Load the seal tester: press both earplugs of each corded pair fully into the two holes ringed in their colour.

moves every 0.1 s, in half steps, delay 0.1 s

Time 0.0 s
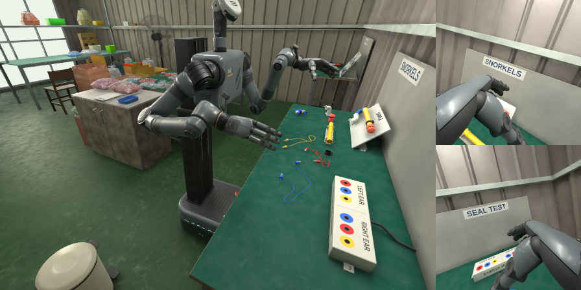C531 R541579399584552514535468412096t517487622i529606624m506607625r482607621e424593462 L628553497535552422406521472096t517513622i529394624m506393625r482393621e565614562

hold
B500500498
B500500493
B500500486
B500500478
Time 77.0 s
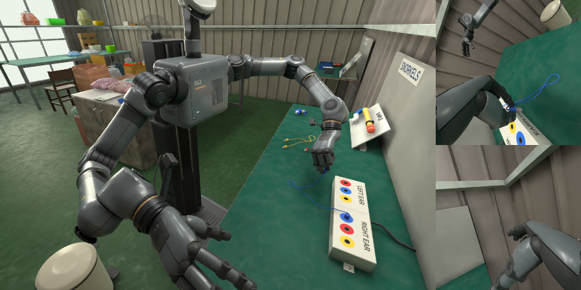C531 R506579295585552496516468407096t517487622i529606623m506607625r482607621e405595381 L599613394527589463577503564000t516466623i524443625m506456567r487458559e591548507

L533508490466494501500t502491497i499510496m500499498
L533506490466494501500t502491497m500499498r500499498
L532506488466492501500
L532508488466490501500
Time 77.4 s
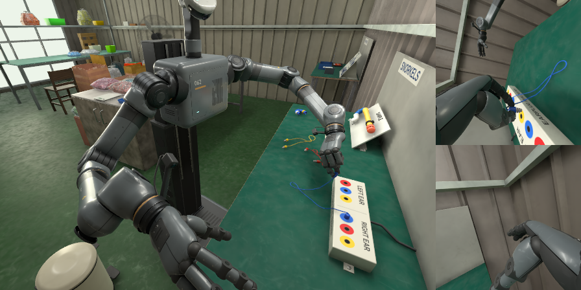C531 R506579295585552496516467407096t517487622i529606623m506607625r482607621e405595381 L606614391528577443573521565000t516466623i524443625m506455564r486457557e588563513

L529508490469490502500
L525506490471492503500
L517504493479494500500
L510504497488496500500
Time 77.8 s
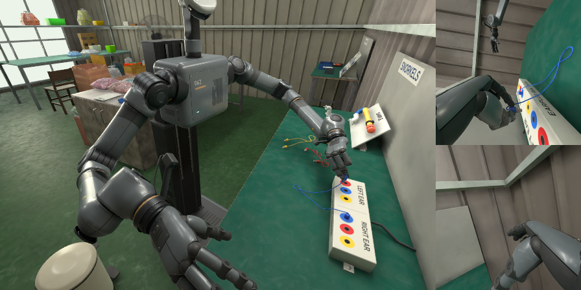C531 R506579295585552496516468407096t517487622i529606623m506607625r482607621e405595381 L612615388531564430569536563000t516466623i524443625m506455564r486457557e583577515

L503502498t501492498i499508497
L501500497497500499500t501496499i499505498
Lm500501502r500501501
Li500504499m500501503r500501502
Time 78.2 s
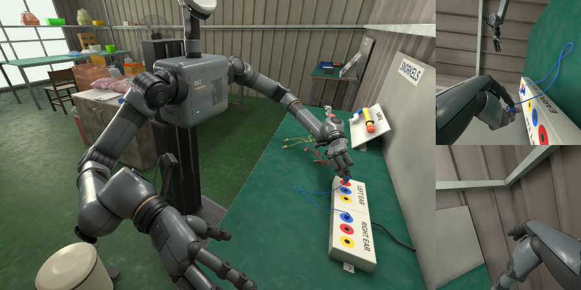C531 R506579295585552496516467407096t517487622i529606623m506607625r482607621e405595381 L612615388532562428568538563001t516466623i524443625m506455564r486457557e582579515

Lt502496499r500501503
L500502500m500500502
L503510498503500498500
L507518496504500495500
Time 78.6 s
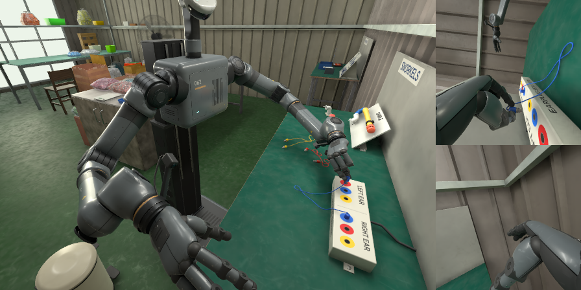C531 R506579295585552496516467407096t517487622i529606623m506607625r482607621e405595381 L613616388532563429568537563001t516466623i524443625m506456567r487458560e582579514

L509522495506500494500
L508524493506500494500
L507520496
L502518499
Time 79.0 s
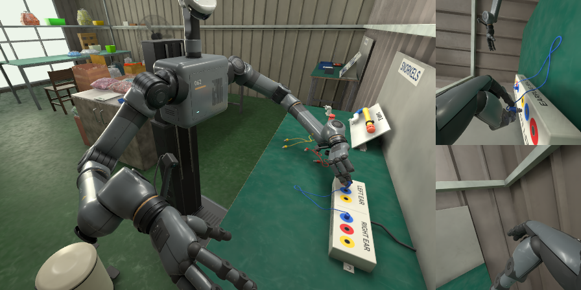C531 R506579295585552496516468407096t517487622i529606623m506607625r482607621e405595381 L615621386534564431570532564001t516466623i524443625m506456567r487458560e582580511

L501516502
L500514500
hold
L500502500
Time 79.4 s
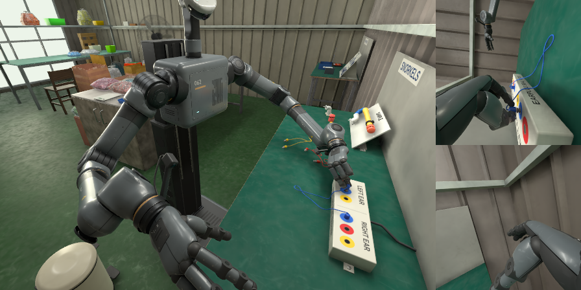C531 R506579295585552496516467407096t517487622i529606623m506607625r482607621e405595381 L615624387534564431570532564001t516466623i524443625m506456567r487458560e581581511

hold
hold
L500504500
L500508500
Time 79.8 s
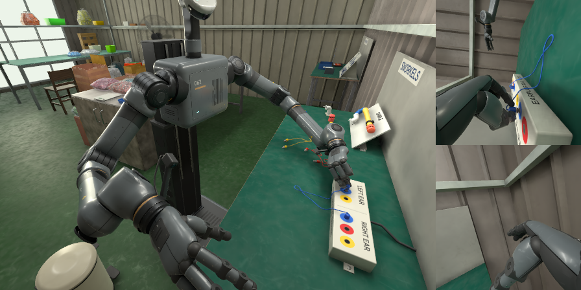C531 R506579295585552496516467407096t517487622i529606623m506607625r482607621e405595381 L615624387534564431570532564001t516466623i524443625m506456567r487458560e581581511

L502510499
L503510501
Li499506498
Lt501495499i499507498
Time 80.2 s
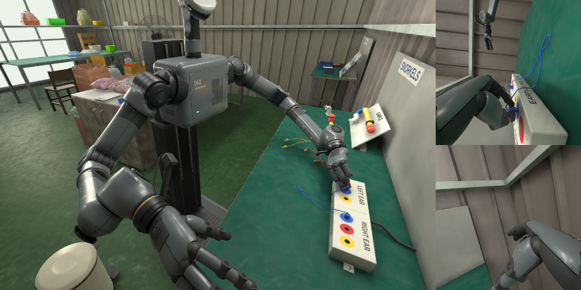C531 R506579296585552496516467407096t517487622i529606623m506607625r482607621e405595381 L615626387534564431570532564000t516466623i524443625m506456567r487458560e581582510

L502504499502500499500t501494498i499508497m500500499r500500499
Lt502492498m500500498r500499498
Li499510496m500500497
Lt502493498i500507497m500500498
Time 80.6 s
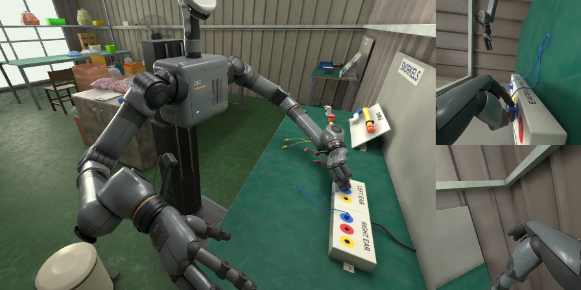C531 R506579296585552496516467407096t517487622i529606623m506607625r482607621e405595381 L615626387534564431570531564000t516465623i524443625m506456565r487457558e581582510

L500500500t501498499i500503499m500500501r500501501
L499498498t500501500i500499500m500500502
L498494497512500500500t500502500i500499500
L498488497523502500500t500502500i500498500
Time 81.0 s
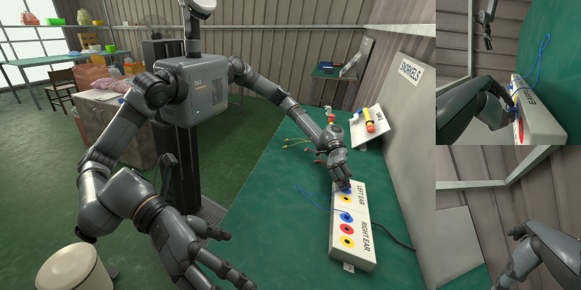C531 R506579296585552496516467407096t517487622i529606623m506607625r482607621e405595381 L614626387535566434570529565002t515467623i524442625m506456566r487458559e582580510

L503478498526502501500t500502500i500497500
L510468501526500501500t500505500i501493500m500500502r500500501
L518468511528500500500t501506500i501492500m500501505r500501504
L523474516529500502500m500500506r500501505
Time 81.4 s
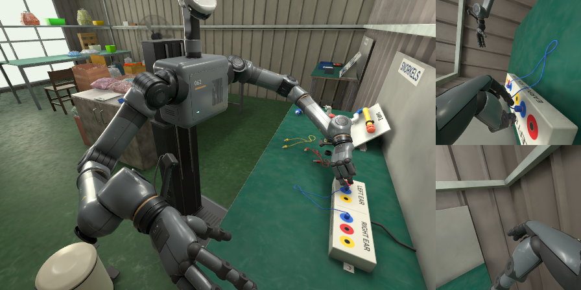C531 R506579295585552496516467407096t517487622i529606623m506607625r482607621e405595381 L617620388534578448570515569009t516472623i525436625m506456568r487459560e589563506

L518488511529500502500m500500505r500501505
L507498500526498501500m500500504r500500504
L501500497514498501500t500500501
L499498498504500500500
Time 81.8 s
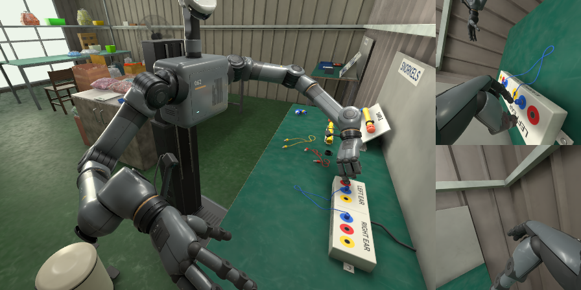C531 R506579295585552496516468407096t517487622i529606623m506607625r482607621e405595381 L619619389534586463569503572013t516474623i525433625m506456574r487459566e591554500

hold
hold
L503502501
L503506501
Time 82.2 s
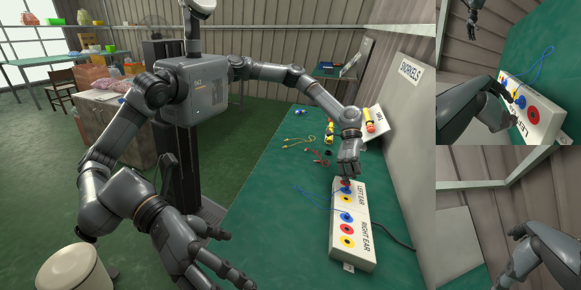C531 R506579296585552496516467407096t517487622i529606623m506607625r482607621e405595381 L619619389534586463570503572013t516474624i525433625m506456574r487459566e591554500

L502512499
L502516499
L500518500
L499522498
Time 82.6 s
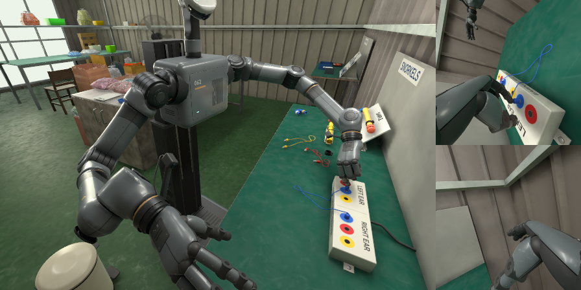C531 R506579296585552496516467407096t517487622i529606623m506607625r482607621e405595381 L619621389534586463570504572012t516474624i525434624m506456574r487459566e591556499

L501524497
L503528501
L503532501i500496502
L505536501
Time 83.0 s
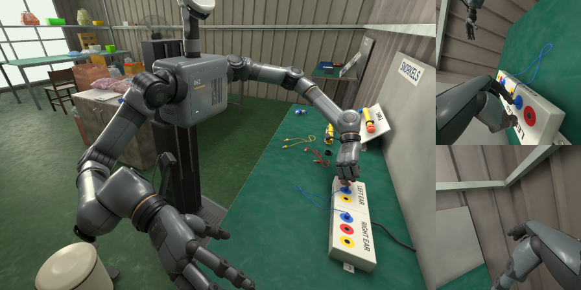C531 R505579296585552496516467407096t517487622i529606623m506607625r482607621e405595381 L619622388534586461570505572010t516474624i525437623m506456574r487459566e590557499

Li501493503
Li501492503
Li501491503
Li501490503
L505534501i501489503
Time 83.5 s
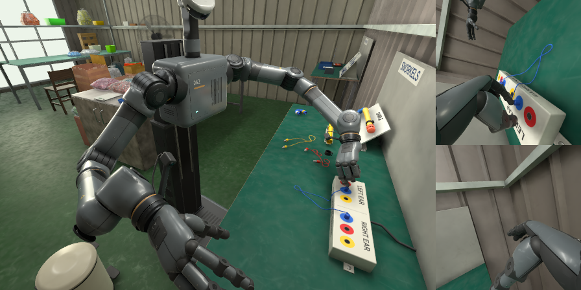C531 R505579296585552496515467407096t517487622i529606623m506607625r482607621e405595381 L619622389534586461570505572011t516474624i525437624m506456574r487459566e590558499

L503518501i501488503
L498500504506500499500
L487478521507498500500i501488502
L478460543507494505500
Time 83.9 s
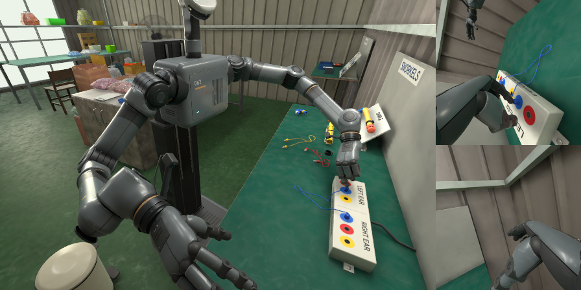C531 R507579295585552496516468407096t517487622i529606623m506607625r482607621e405596380 L618620391534587464569503572015t516474624i526428627m506456574r487459566e591554501

L486466552512488509500i500500499
L500490548517484513500i499507499
L510504545520480518500i499508499
L512508549522480522500i500505499
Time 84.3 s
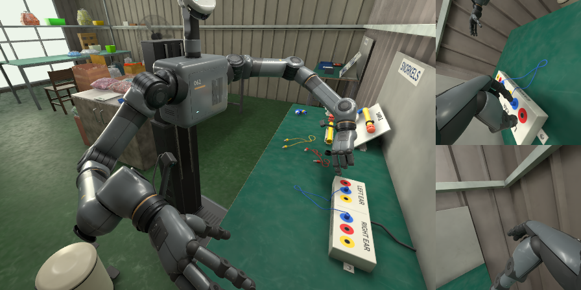C531 R506579296585552496516467407096t517487622i529606623m506607625r482607621e405595381 L617617402528593478560501580014t516474624i526431626m506456574r487459566e591546507

L511506551522478522500
L509506552519478521500
L512506553517478522500e498480508
L514506552518480524500e499484505
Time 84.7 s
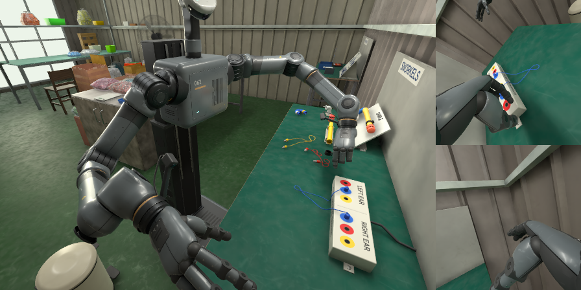C531 R506579296585552496516467407096t517487622i529606623m506607625r482607621e405596380 L619618414514599496546497589013t516474624i525433625m506456574r487459566e591541510

L514506552518480524500
L512508553517478525500
L511510556515478526500
L511508556515480526500
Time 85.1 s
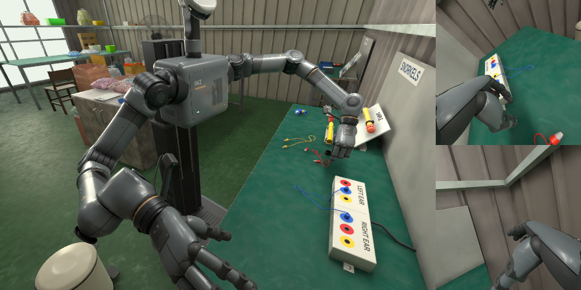C531 R506579295585552496516467407096t517487622i529606623m506607625r482607621e405595381 L621620427494599510532492595013t516474624i525433625m506456574r487459566e590540512

L513510555513480527500
L514512552513480527500
L512516549512480528500
L511520540510480529500
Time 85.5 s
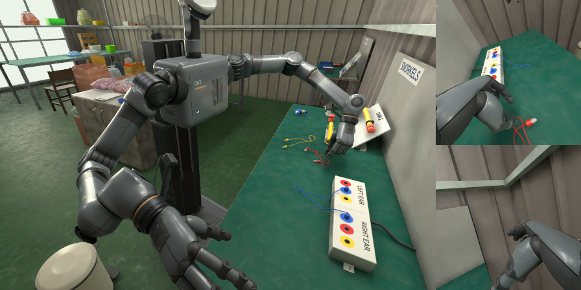C531 R506579295585552496516468407096t517487622i529606623m506607625r482607621e405595381 L623622438472594517519488597013t516474624i525433625m506456574r487459566e590543513

L510528533510478529500
L509530527510480529500
L507530524509482527500
L507528519505484525500
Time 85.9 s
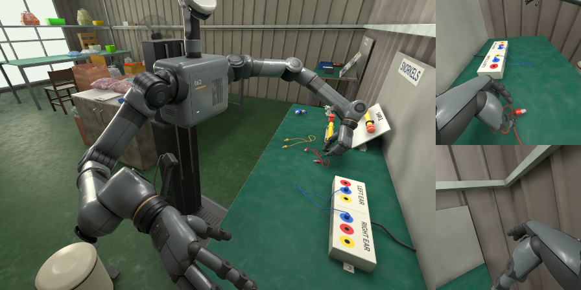C531 R506579295585552496516468407096t517487622i529606623m506607625r482607621e405595381 L625628445449584518507484598013t516474624i525433625m506456574r487459566e591551509

L505520516503488517500
L502512511502492511500
hold
hold
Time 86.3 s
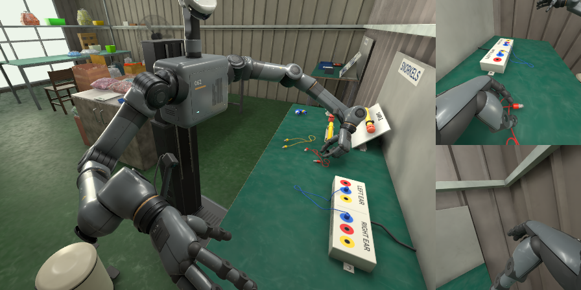C531 R506579296585552496516467407096t517487622i529606623m506607625r482607621e405595381 L625631447440579515502483598013t516474624i525433625m506456574r487459566e590555508

hold
L494506494
L489510488
L483516482
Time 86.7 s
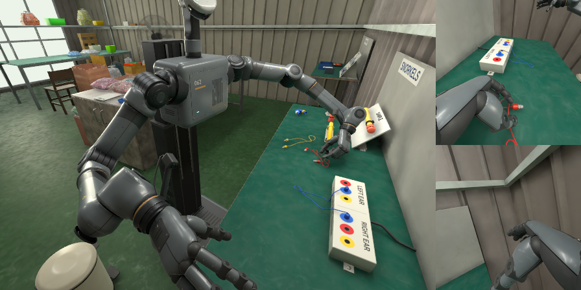C531 R506579295585552496516467407096t517487622i529606623m506607625r482607621e405595381 L624632446441579515502483598013t516474624i525433625m506456574r487459566e590555508

L479520480
L485524486502498499500
L493524495
L497520499
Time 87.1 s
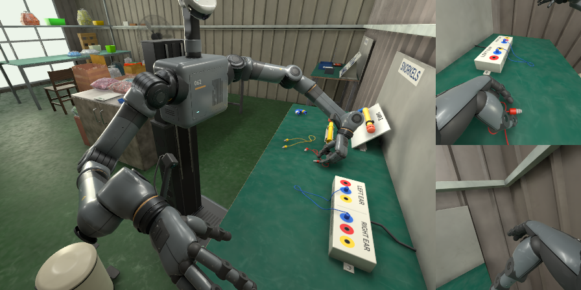C531 R506579295585552496516468407096t517487622i529606623m506607625r482607621e405595381 L620637443441579515501482598013t516474624i525433625m506456574r487459566e590557507

L500514500
hold
hold
hold
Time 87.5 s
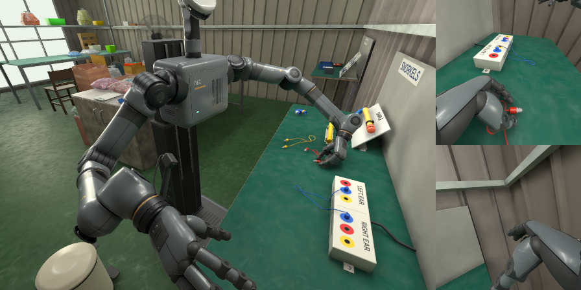C531 R506579295585552496516467407096t517487622i529606623m506607625r482607621e405595381 L620638443441579515501482598012t516474624i525434625m506456574r487459566e590558506

hold
Lt501495500i500504500
hold
L499504503501500497500t500494500i499505500
L499504503t500495500i500505500
